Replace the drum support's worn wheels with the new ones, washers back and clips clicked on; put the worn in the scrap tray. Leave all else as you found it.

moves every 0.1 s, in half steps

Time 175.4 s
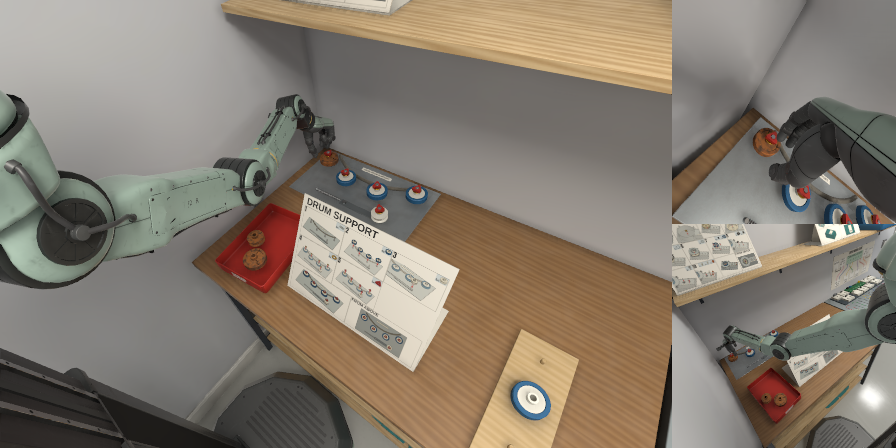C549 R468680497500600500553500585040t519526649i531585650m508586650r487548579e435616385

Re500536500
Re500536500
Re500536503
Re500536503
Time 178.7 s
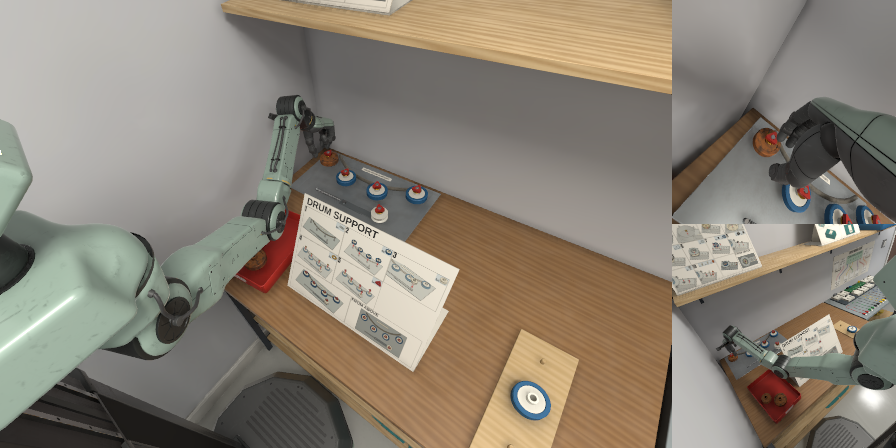C549 R468680497500600500554500584040t519526649i531585650m508586650r487548579e437656392

R532500528500506500500
R540498533501506498500
R528500538501508498500
R510504540501510498500
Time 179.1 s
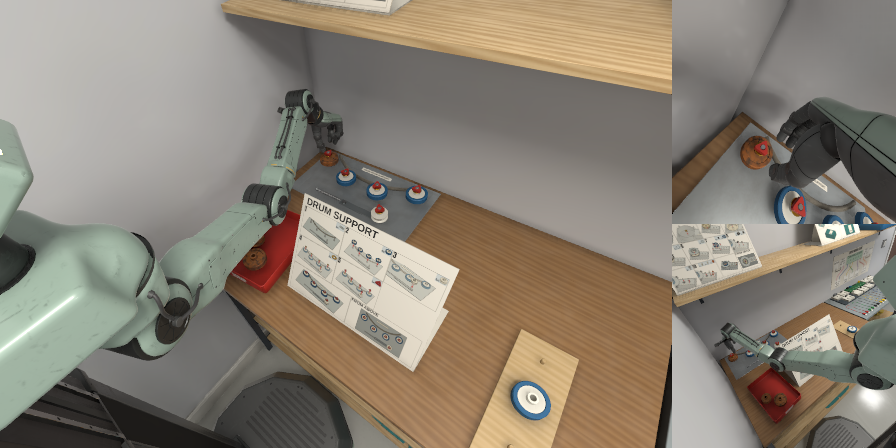C549 R475681503500600499557501582040t519526649i531585650m508586650r487548579e440644397

R492512536501508498500
R488522529501506498500
R490528518
R498524506
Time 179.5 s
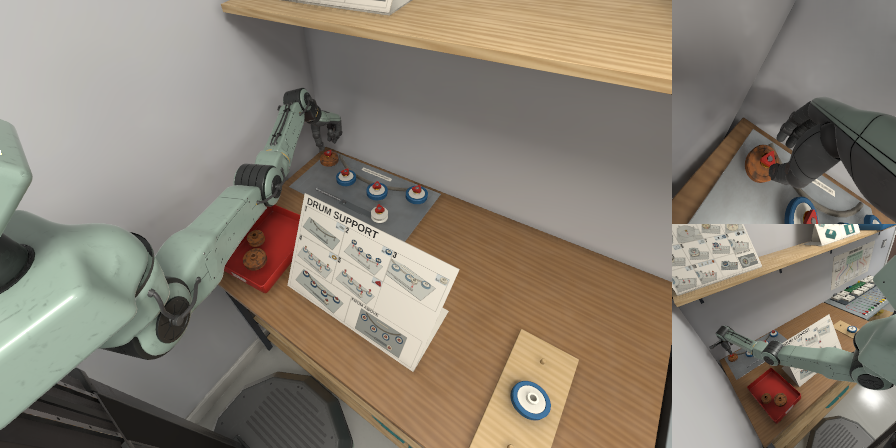C549 R474685511500600499562501579040t519526649i531585650m508586650r487548579e439633401

R500514500503500500500
hold
hold
R500502500
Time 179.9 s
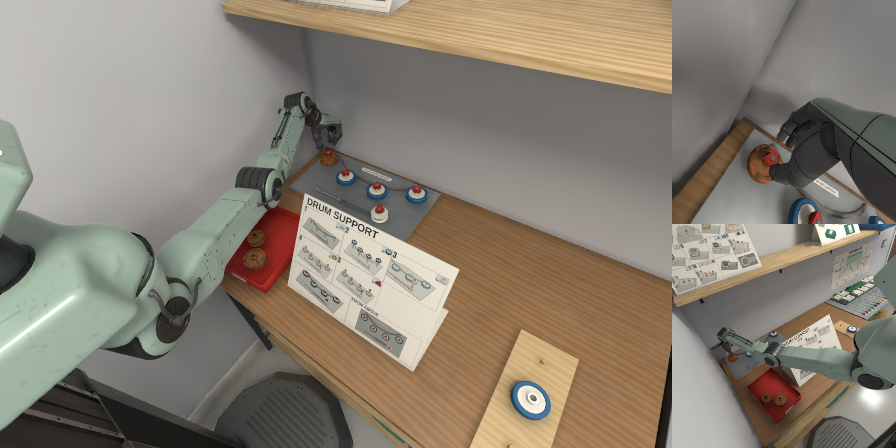C549 R474687511500600500562500579040t519526649i531585650m508586650r487548579e439635401

hold
hold
hold
R498508499
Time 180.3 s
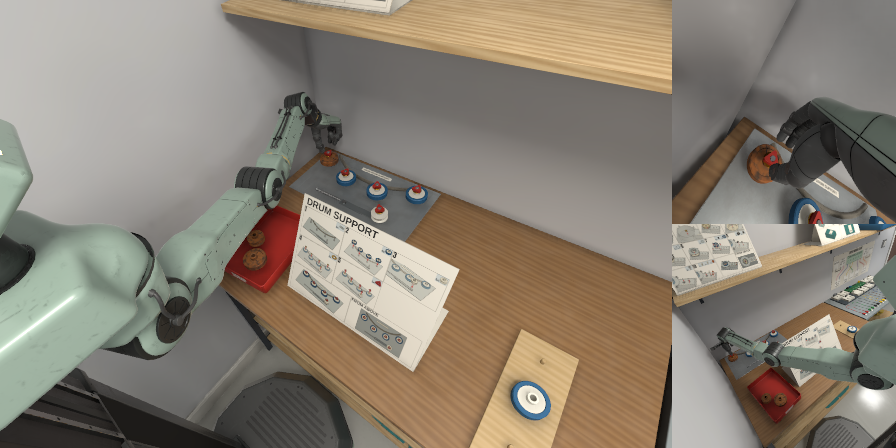C549 R474687511500600500562500579040t519526649i531585650m508586650r487548579e439635401

R498520499
R498528499
R498528499
R499524502
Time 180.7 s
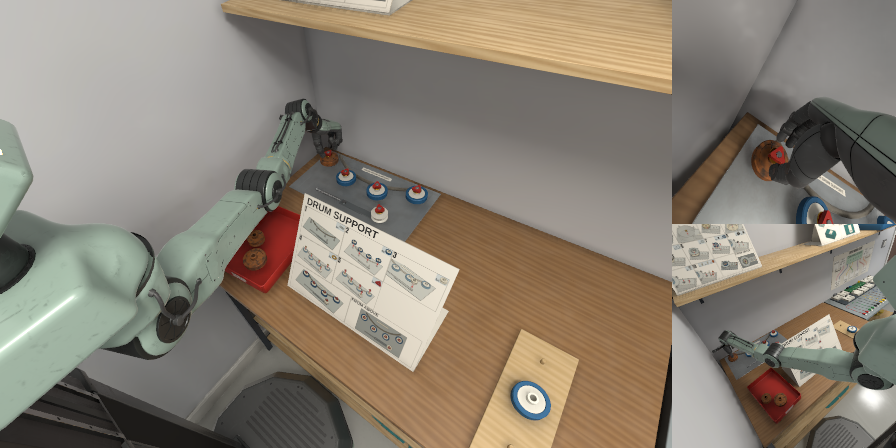C549 R473693511500600500562500579040t519526649i531585650m508586650r487548579e438637400

R500518500
R500510500
hold
hold
hold
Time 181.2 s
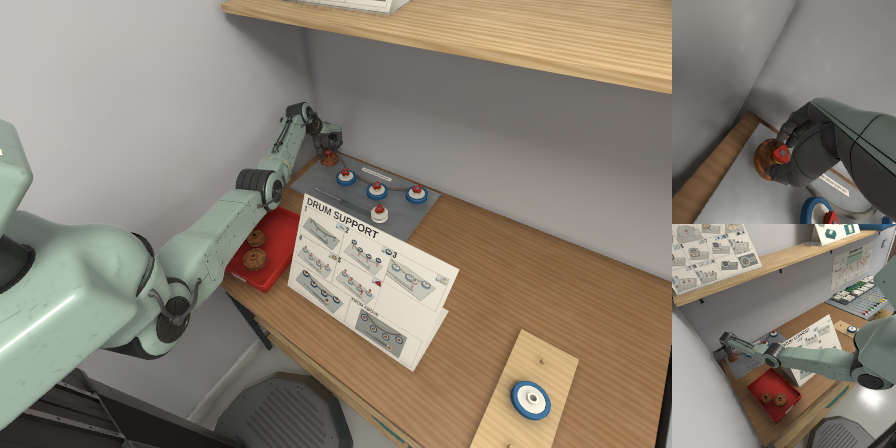C549 R473695511500600500562500579040t519526649i531585650m508586650r487548579e438637400

Rt500504500i500497500m500497500
Rt500506500i500495500m500495500
Rt500506500i500495500m500495500
Rt500505500i500495500m500495500
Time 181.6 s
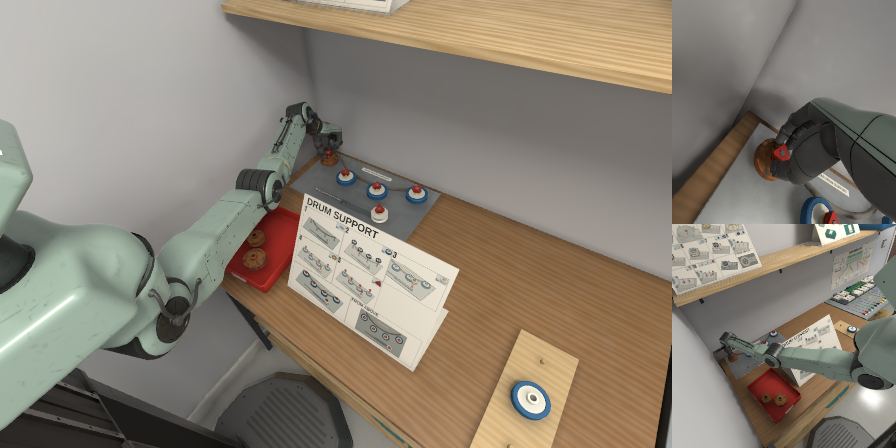C549 R473695511500600500562500579029t520532649i531580650m508581650r487548579e438637400

Rt500505500i500495500m500495500
Rt500505500i500495500m500495500
Rt500505500i500495500m500495500
Rt500505500i500495500m500499500
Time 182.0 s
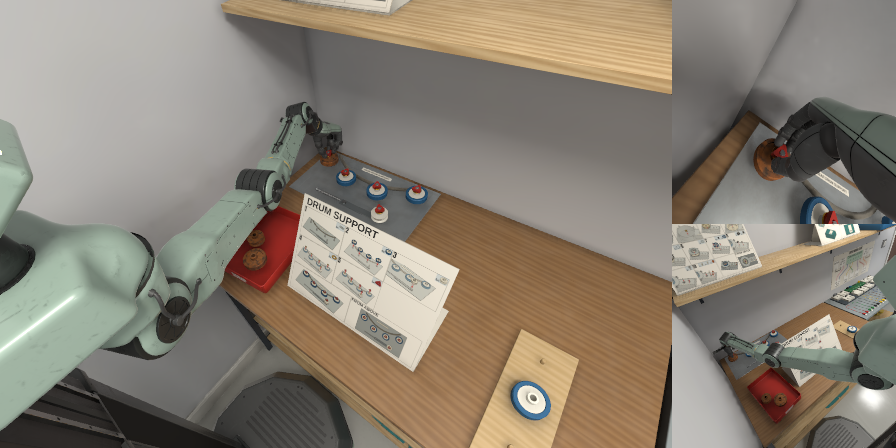C549 R473695511500600500562500579019t520537649i531574650m508576650r487548579e438637400

Rt500500499i500495500m500501500
Rt500503499i500499499m500498499
Rt500509498i499497499m500494498r500500499
Rr500501498
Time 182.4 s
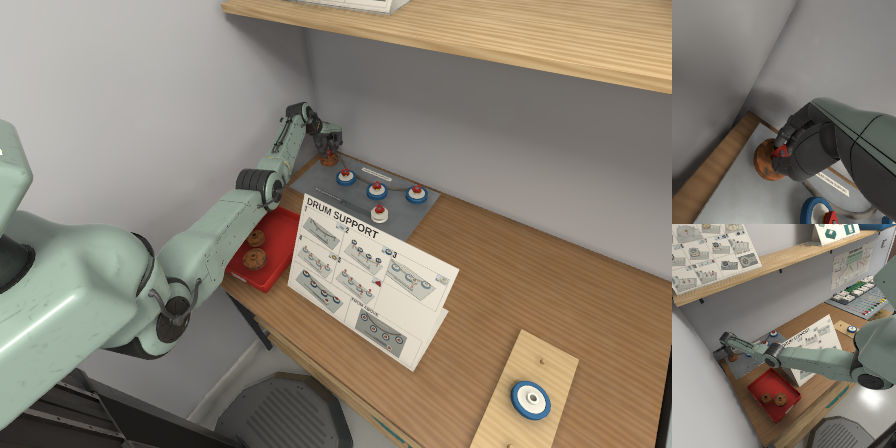C549 R473695511500600500562500579016t519538649i531573650m508575650r487548579e438637400

Rr500501497
Rt501509498i499496499r500501497
R500498500500494500500t501509497i499495498m500495498r500500497
R500496500500482500500t501510497m500494498
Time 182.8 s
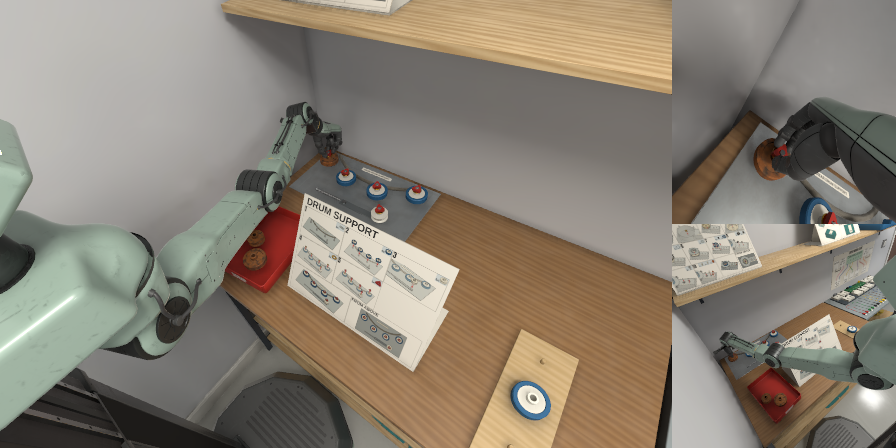C549 R473695511500600500560500580015t520539649i531573650m508575650r487549575e439637400

R500494500500474500500t501512497i499494498m500493498r500500498
R500492500500472500500
R500490500500474500500t500514496i499494498m500493497
R500496500500474500500t500515495i499494498r500500499
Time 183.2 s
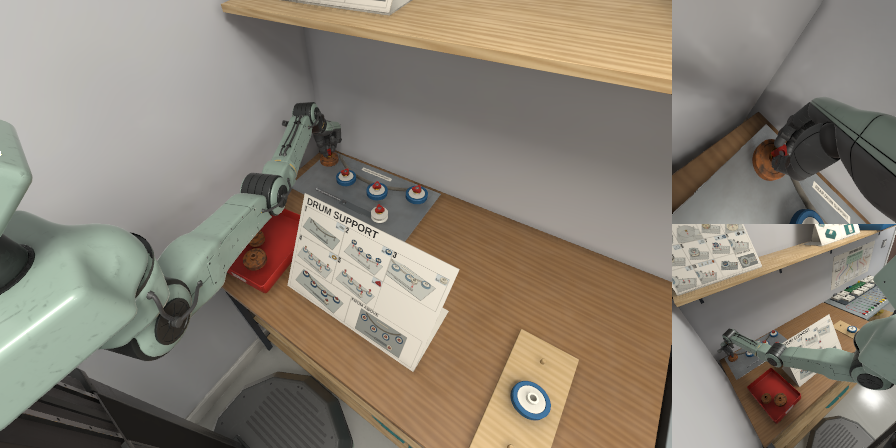C549 R473693511501600500541500591014t520540649i531572650m508574650r487549574e441639399

R502498501502472501500t501515495i499493498m500492497
R500498500502472501500t501516495
R500498500502480501500
Rt502519494i498492497m499491496r500501499
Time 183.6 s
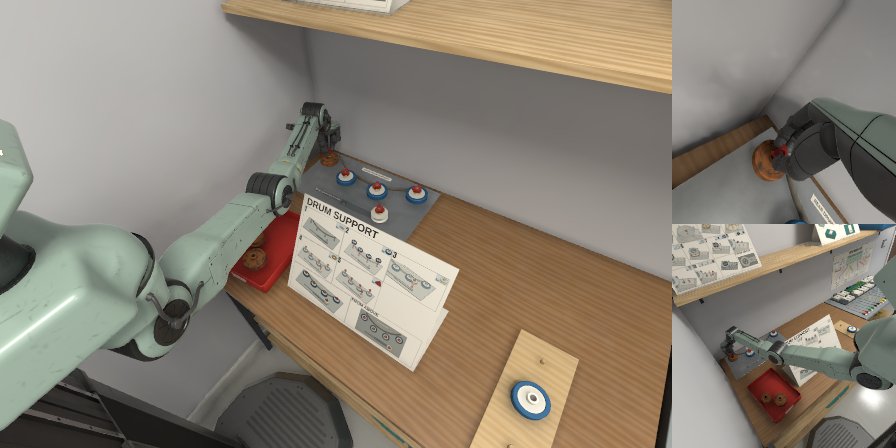C549 R473693511500600500524499597014t520540649i531572650m508574650r487549573e445639398

hold
Rt502521493i498491497m500490496r500501498
hold
Rt502522492i499490497m500490496r500500498
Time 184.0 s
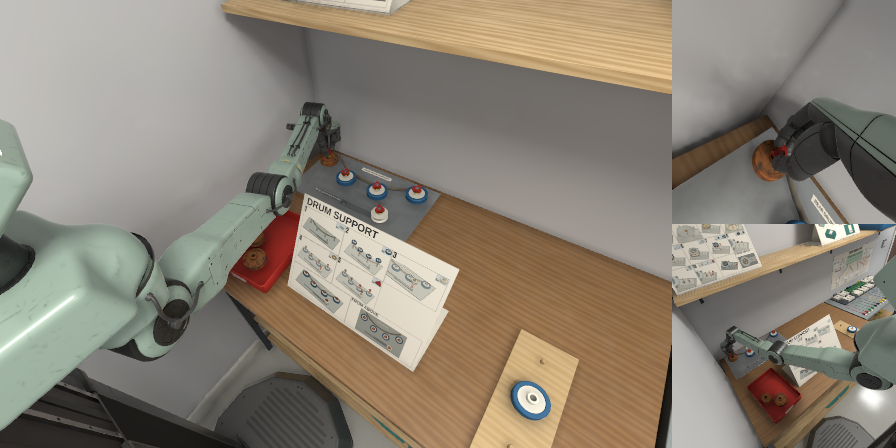C549 R473693511500600501525499597014t520540649i530571650m508574650r487551571e445639398

Rt501519494i499492498m499492497r500501498
Rt501515495i499494498m500493497r499501498
Rt501512497i499496499m500494498r499501498
R500494500t501510497m500495498
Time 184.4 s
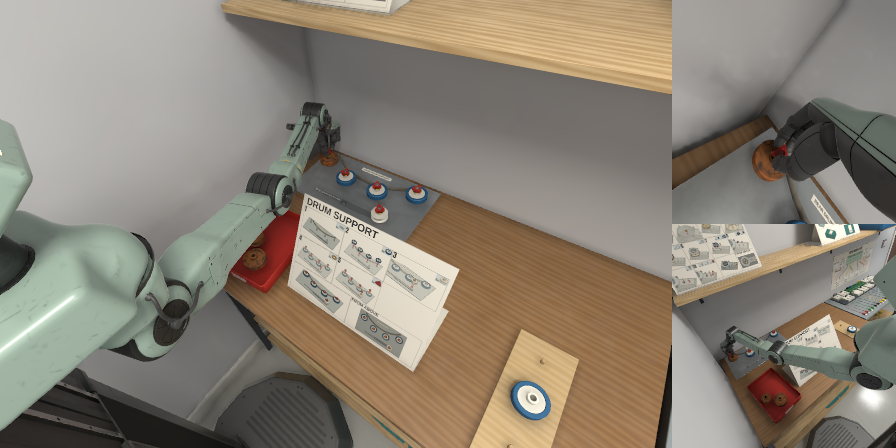C549 R473693511500600501525500597014t520539649i531571650m508574650r486552568e445639398

R500482500t501509498i499497499m500496499r500500499
R498470499t501508498i499497499
R494462498498498499500t500507498
R482468490i499497499m500496498r500500501
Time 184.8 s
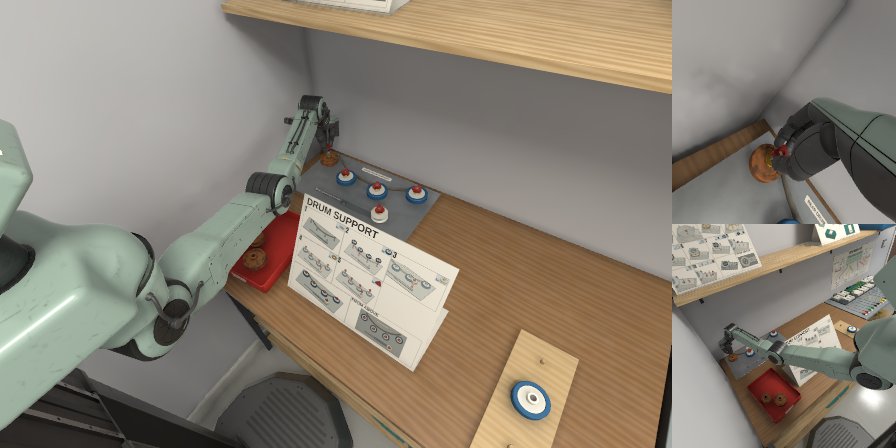C549 R472686510501600500524500597015t520539649i531572650m508575650r486552568e445639398

R466478481499498502500t500506498r500499502
R453496469499498502500i499498499m500497498
R446510458500496500500m500497499r500499502
R446520450500494500500t500506499
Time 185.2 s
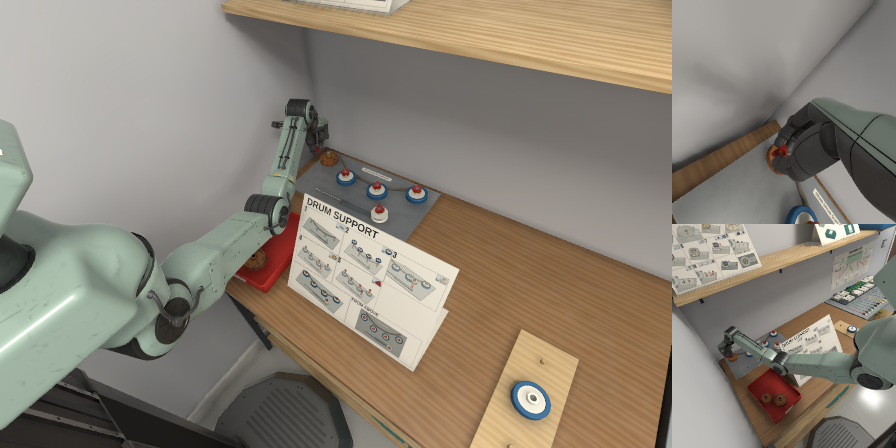C549 R462686503501600501521499598015t519539648i531572650m508575650r486550570e440653393

R444528443497494500500
R436538436496494502500r500500501
R438548440
R450556454499496502500
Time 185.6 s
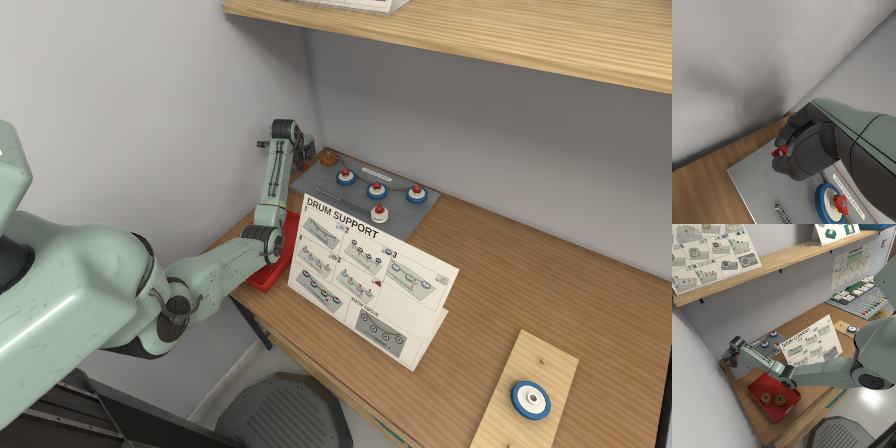C549 R449694490500600501518499598016t519539649i531572650m508575650r486550571e433670383

R468556472
R488550487
R498542496
R500534500
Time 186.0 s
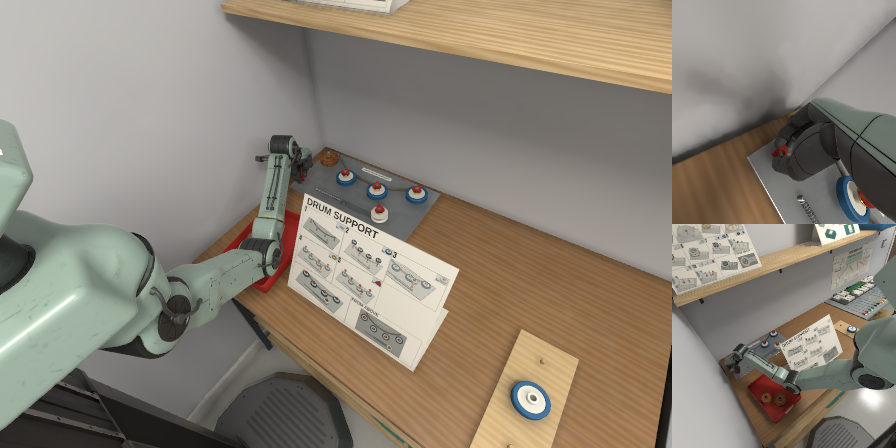C549 R446705487500600500517500599016t519539649i531572650m508575650r486550571e430677378

R498522499
hold
hold
hold
Rt501504499i500498500m500498499
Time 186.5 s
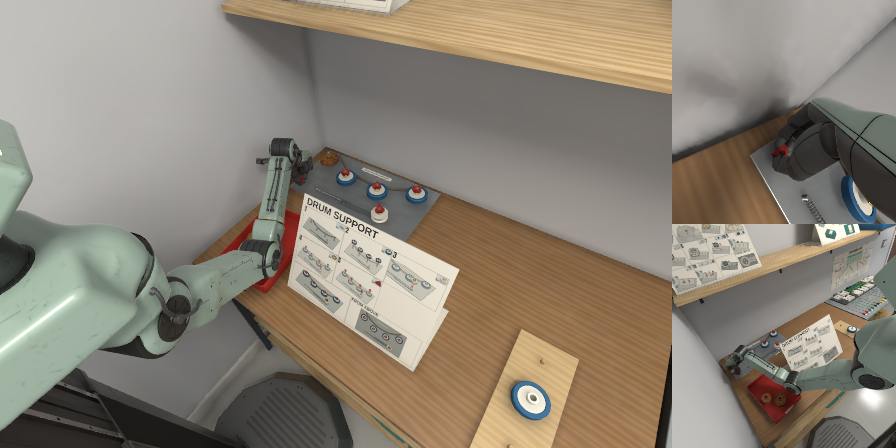C549 R446706487500600500517500599015t519539649i531572650m508575650r486550571e430678377

Rt500501500i500499500m500499500
Rt500499500i500501500m500501500
hold
Rt500499500i500501500m500501500
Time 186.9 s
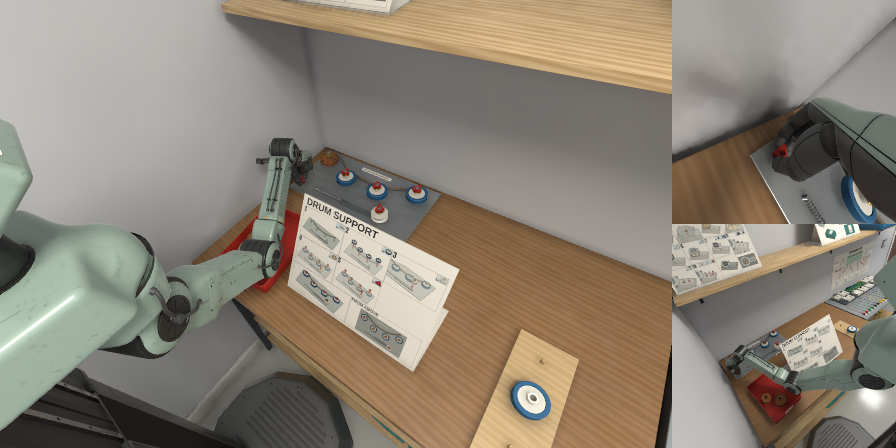C549 R446706487500600500517500599018t519538649i531574650m508577650r486550571e430678377

Rt500498500i500501500m500501500
Rt500496500i500504500m500504500
Rt500491500i499508500m500508500r500499503
Rt501487500i499512500m500511499r500498505
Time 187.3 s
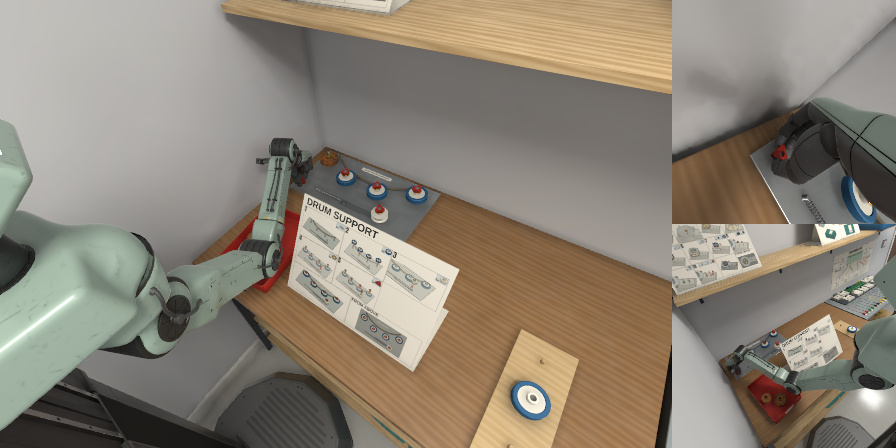C549 R446706487500600500517500599030t519532649i530580650m508583650r486550573e430678377

Rt501487500i500508500r500499506
Rt501490500m500503500r501499505
Rt500494499m500498500
Rt500500499r500500502
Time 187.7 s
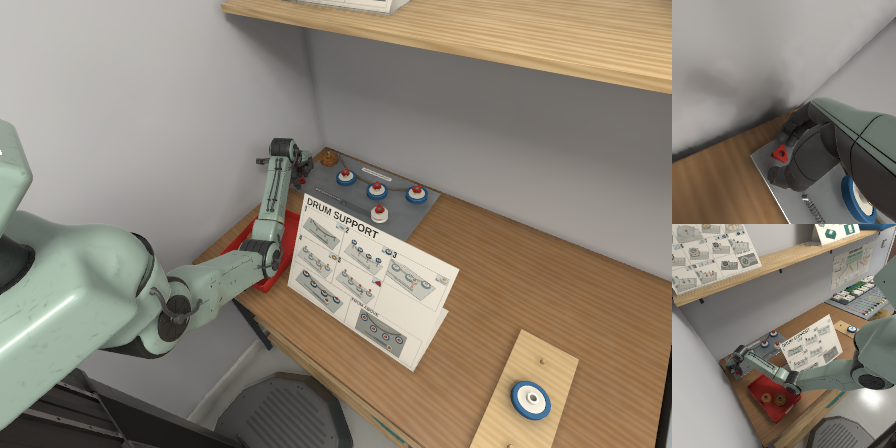C549 R446707487500600500517500599046t520521648i531586650m508587650r487548579e430678377

Rt500507500i500498500m500500499
R500498500t500513499i500496499m500498499r500501498
R500486500t501517498i499493499m500496499r500500496
R502474501t501514498m500495499
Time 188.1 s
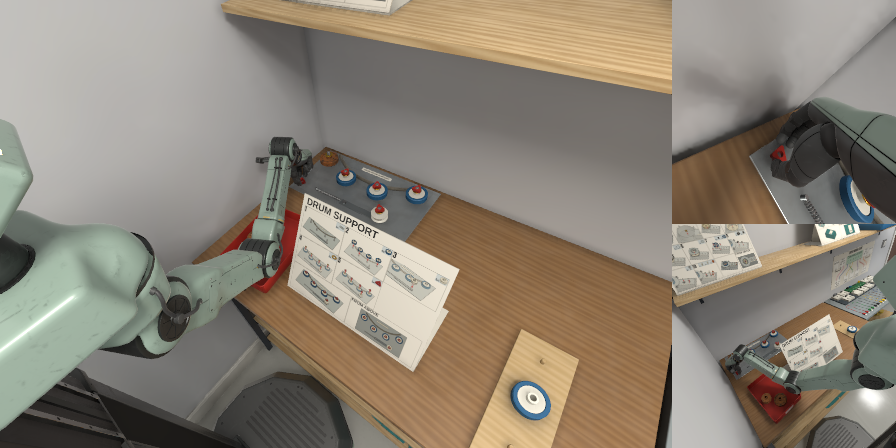C549 R446705487500600500517500599027t520536647i530580649m508584649r487549576e430678377

R502460501t499493501i500504500m500501501r500499503
R501452498i501506501r500500504
R500448500
R500450500
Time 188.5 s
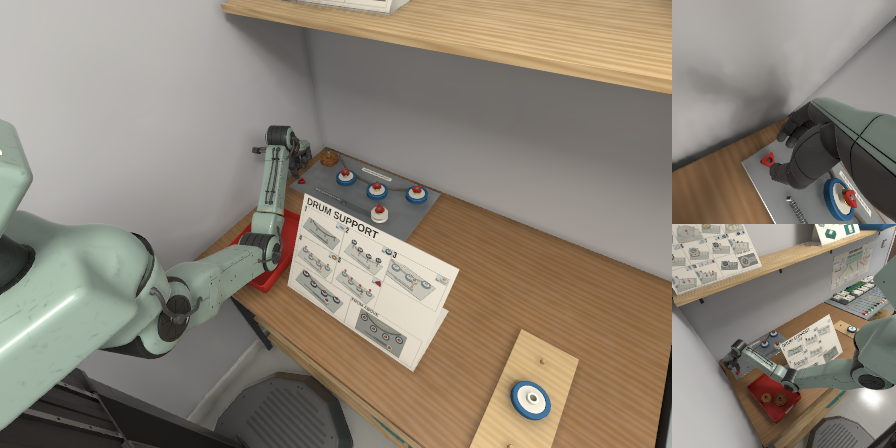C549 R446694487500600501517499599039t519527648i531585650m508585650r487548580e431675380

R498462499
R500476500
R500486500
hold
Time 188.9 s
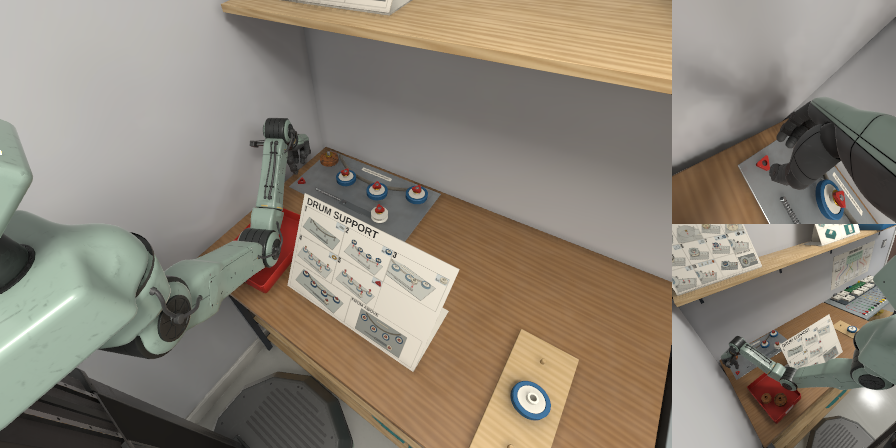C549 R446689487500600500517500599040t519526648i531585650m508585650r486549580e431672382

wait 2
Rt501499501i500503501m500499500
Rt501490502i498513502m499488493
Rt501478502i496525502m499475473
Rt501473500i491532498m500471452
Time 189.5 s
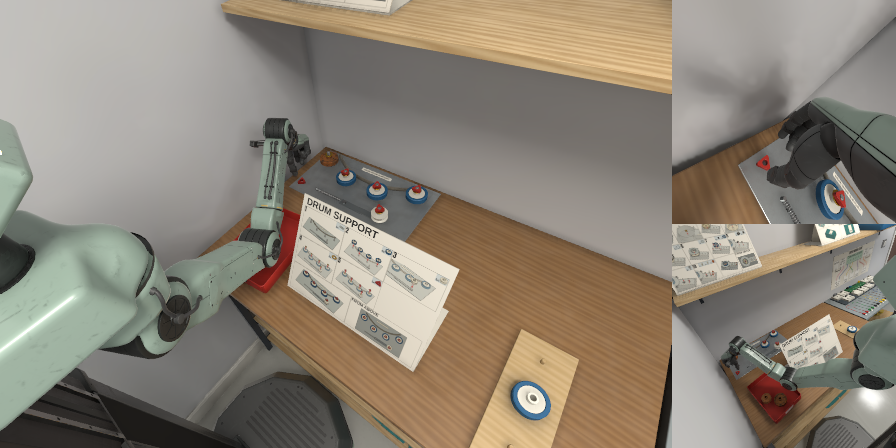C549 R446689487500600500517500599050t520516650i529600653m508570638r486549580e431672382

Rt500473498i494525496m500483454
Ri498513497m501494475
Rt499490498i496504498m501499489
Rt500496499m500499495
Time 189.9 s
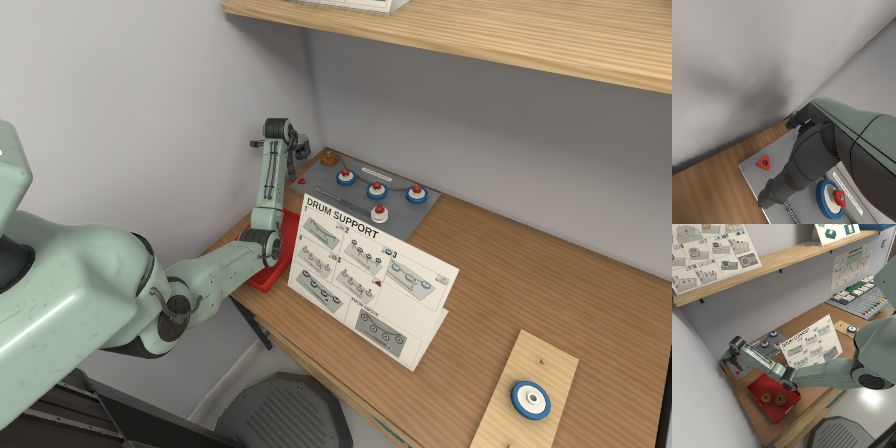C549 R446689487500600500517500599080t519489648i523624649m508553593r486549580e431672382

Ri497501499m500500496
Ri499500500
R505500504t500503501i500498500
R512500511500502500500t500507501i500494500
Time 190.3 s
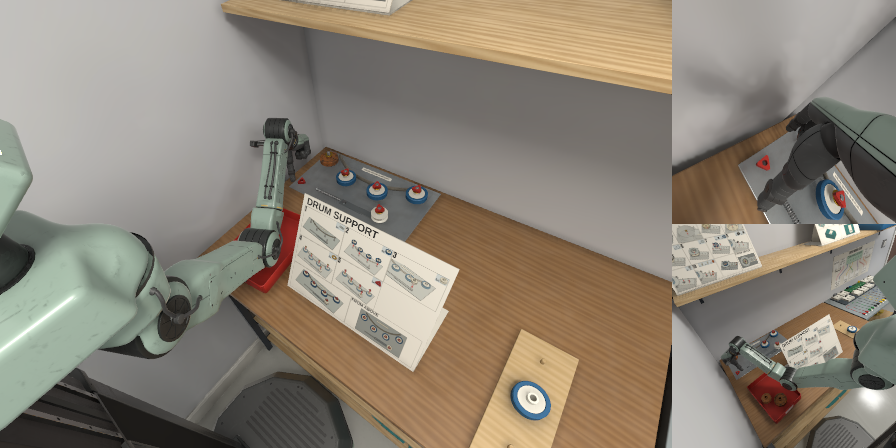C549 R446689487500600500517500599080t520487648i519620650m508553590r486549580e431672382

R518498516500506500500t500510501i500491500
R522498517500508500500t500510500i500491500
R527496521500508500500t500510500i500491500
R533496526500508500500t500510500i500490498
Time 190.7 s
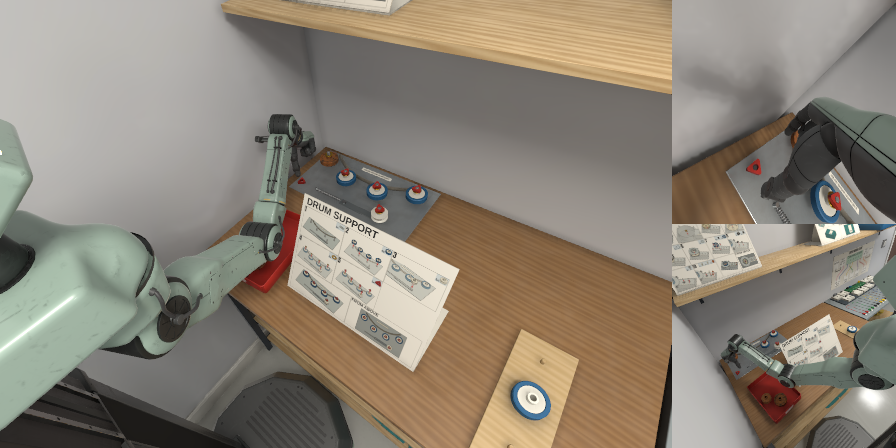C549 R451689491500600499522501598060t520501649i520607650m508553590r486549580e433668385

R538494533501510498500t500510500i500489492
R542494534501512498500t500510495i501490486
R543492535501512498500t500511488i502491484
R543490535501514498500t501510484i502492489
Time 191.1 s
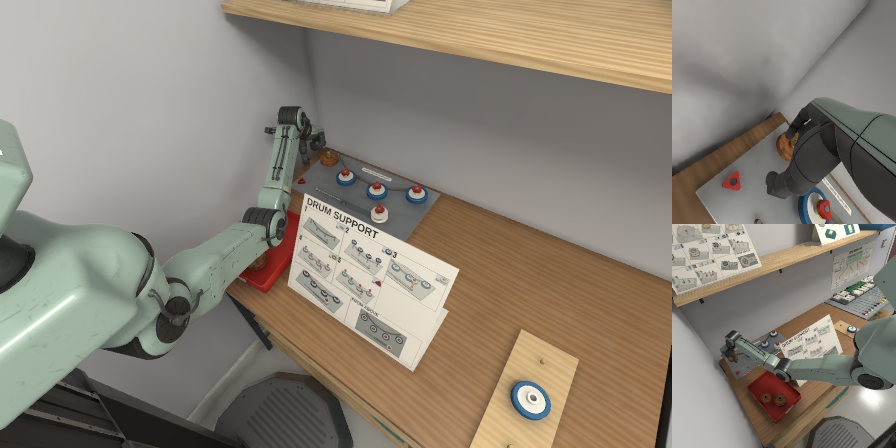C549 R460688499500600499530501595038t520515644i521592636m508553590r486549580e437659390

R542492534503514500500t501507486i501496495
R539496534503512500500t501505491i500497498
R536500532501510498500t501504496i501496500
R533504526501510498500t501503499
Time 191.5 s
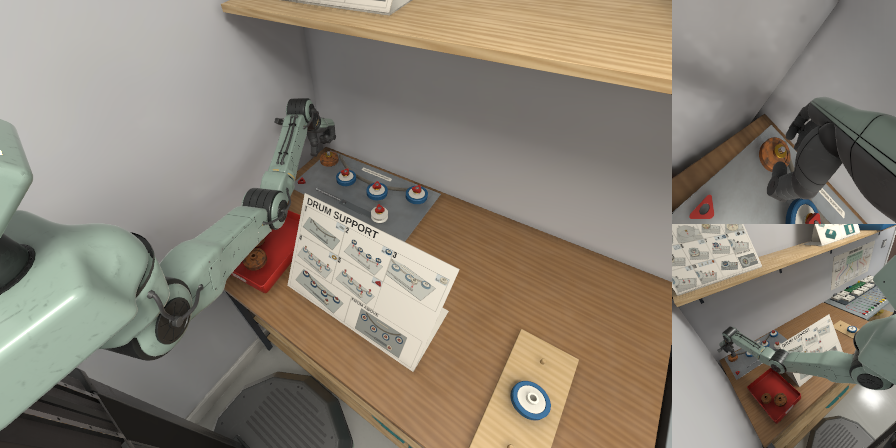C549 R469687506500600499539501592026t522524629i522586630m508553590r486549580e440647396

R527510521501508498500i500498500
R520516517t500502500
R514520512503504500500t500501500
R508522507t500502499i500497499m500500499r500500499
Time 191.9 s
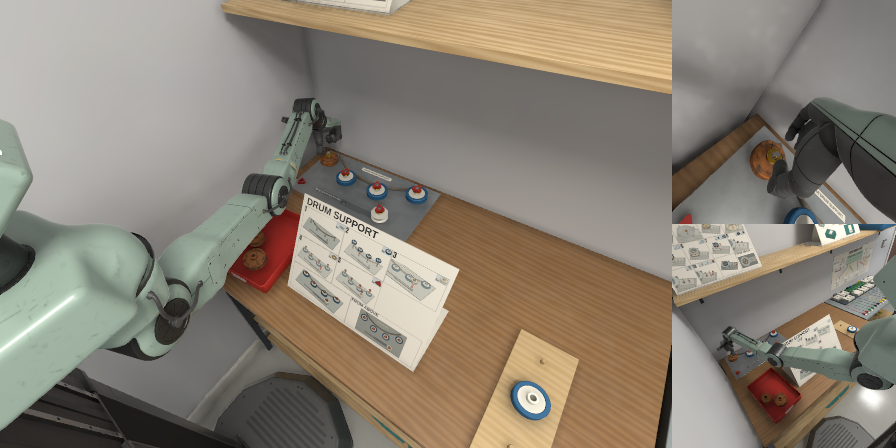C549 R474691510500600499543501590023t522526629i522584630m508553590r486549580e442639398

R503520503t500502500i500501500m501500500r500499500
R502518501i500501500r500499500
R502514501t500501500m500500501r500500501
Rr500501500
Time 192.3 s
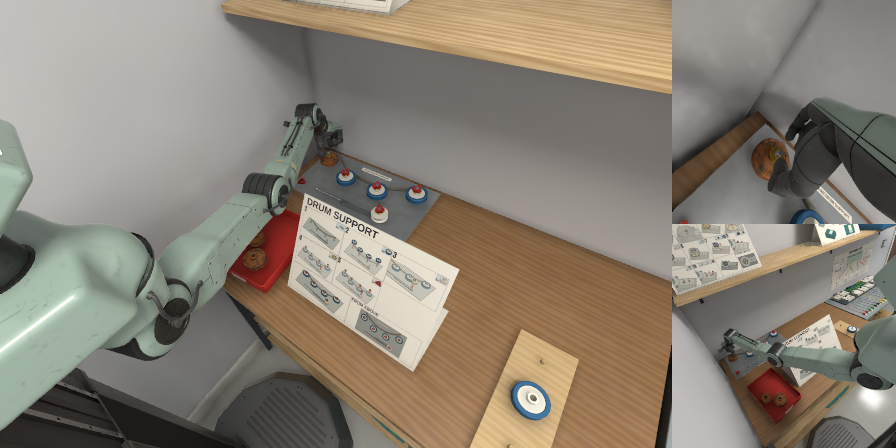C549 R474695511500600500543500590021t522528629i523584630m508553590r487548580e442639398

hold
R498500499
hold
hold
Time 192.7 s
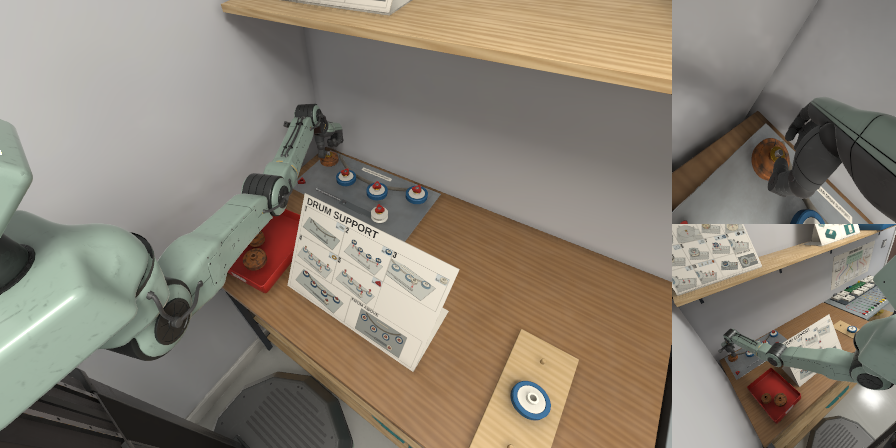C549 R474695510500600500543500590021t522529629i523584630m508553590r487549580e442640398

hold
R500510500
R498520499
R498524499
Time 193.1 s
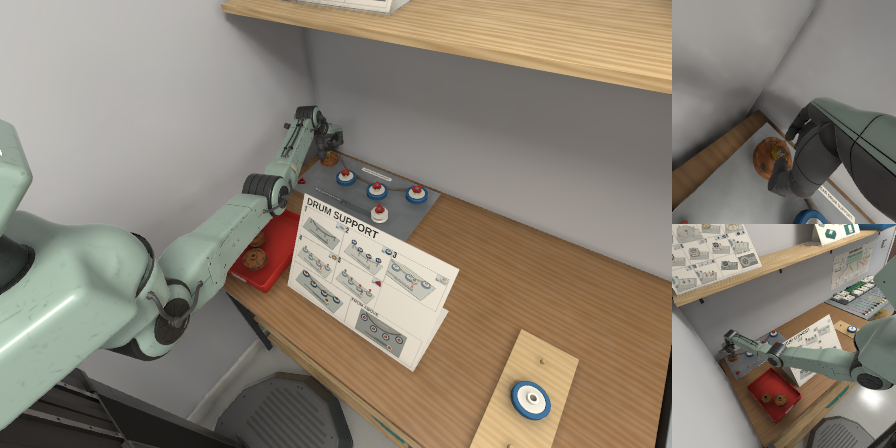C549 R474697510500600500543500590021t522529629i523584630m508553590r486549580e442640398

R500520500
R500510500
hold
hold
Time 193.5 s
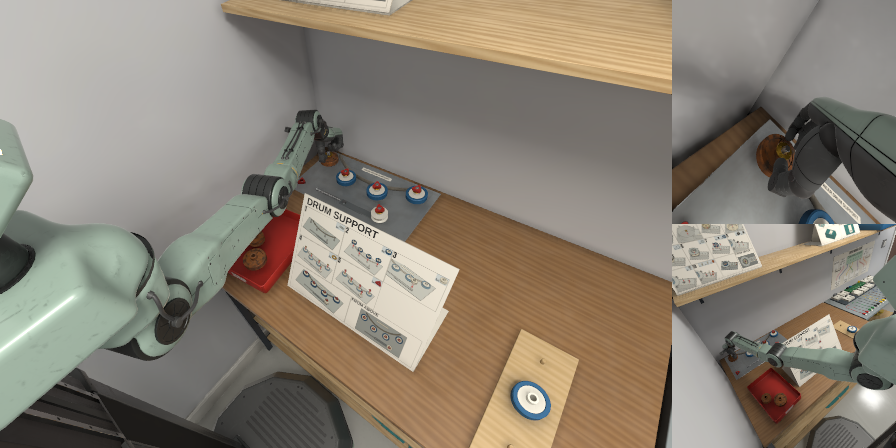C549 R474700510500600500543500590021t522529629i523584630m508553590r486549580e442640398

R500500500t500501500i500498500
Rt500505500i500495500
hold
Ri501495500
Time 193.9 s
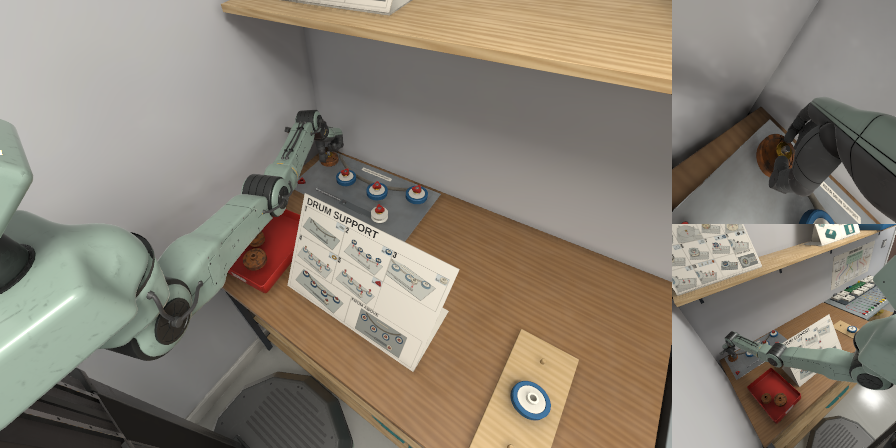C549 R474700510500600500543500590015t522532629i523580630m508553590r486549580e442640398

Ri501495500
Rt500501500i501495500
Rt500502500i500495500
Rt500499500i500499500
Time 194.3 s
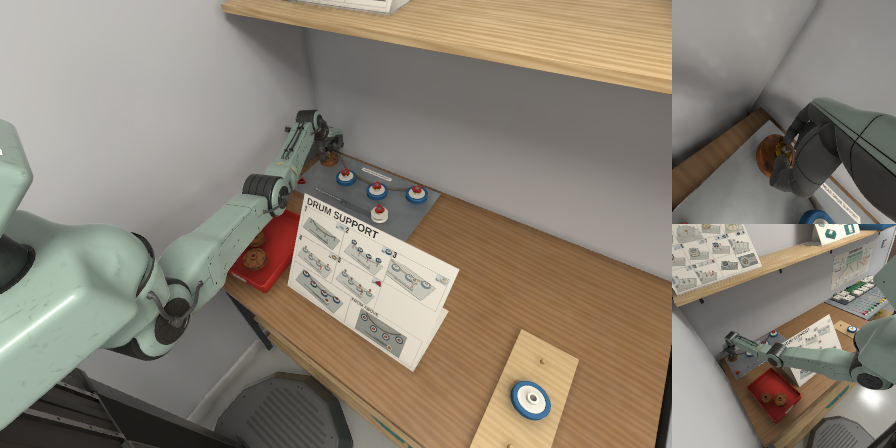C549 R474700511500600500543500590012t522534629i524576631m508553590r486549580e442640398

Rt500501499i500498499m500500498r500500499
Rt500502499i500496498m500499496r500500496
Rt500502499
R500488500t500503499i501495498m500500496r500500496
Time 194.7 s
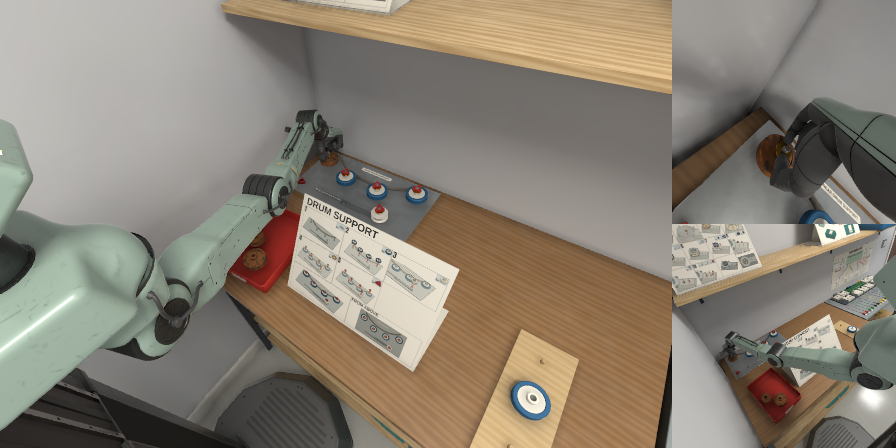C549 R474700510500600500543500590011t522534629i523576631m508552586r487549576e442640398

R500476500m500500496r500500497
R498466499m500500496r500500497
R498464496m500500496r500501497
R491466486
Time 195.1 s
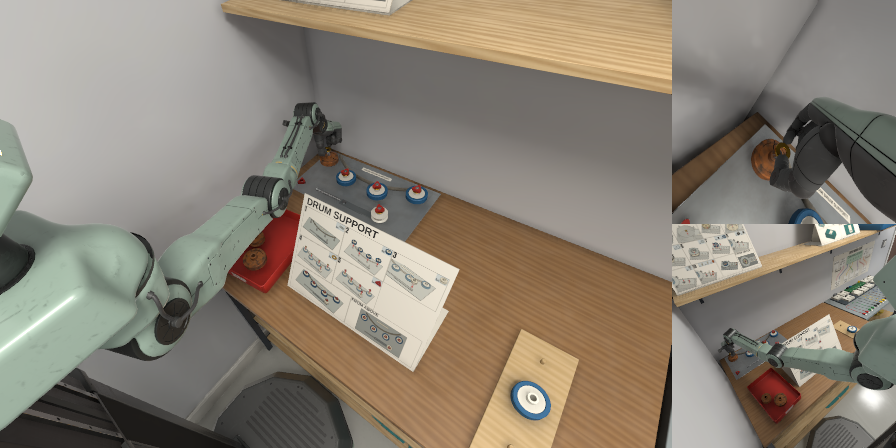C549 R474693510500600501543500590011t522534629i523576631m508552581r487549573e442641398

R483472474498502499500m500501497r500501497
R475488462
R470500452499504502500
R468510448499504502500
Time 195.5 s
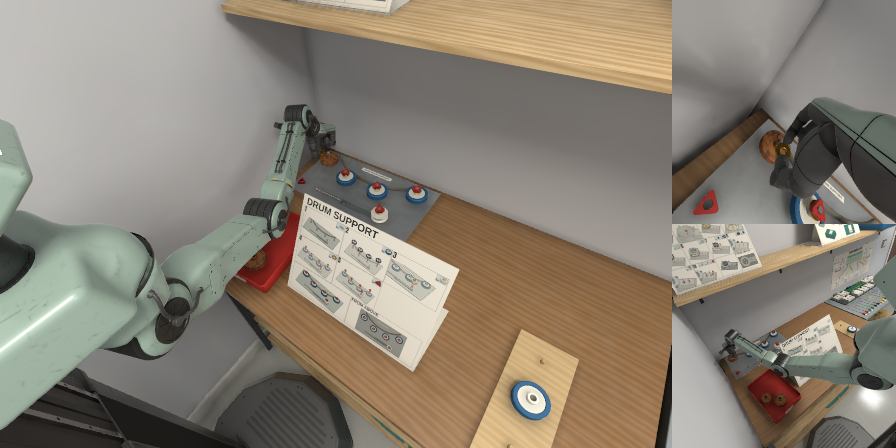C549 R468690501500600501546499589011t522534629i523576631m508553578r486550570e438655392

R465520443497504500500
R460532433497504500500
R461546432499504502500
R472562441499506502500
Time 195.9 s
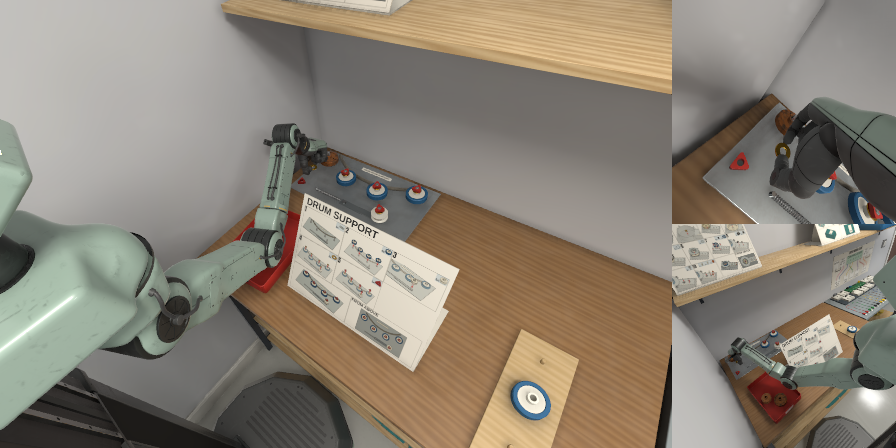C549 R460698487500600501548499587011t522534629i523576631m508553578r486550570e433672382

R485568460497504500500
R493560481
R497546495
R500536500
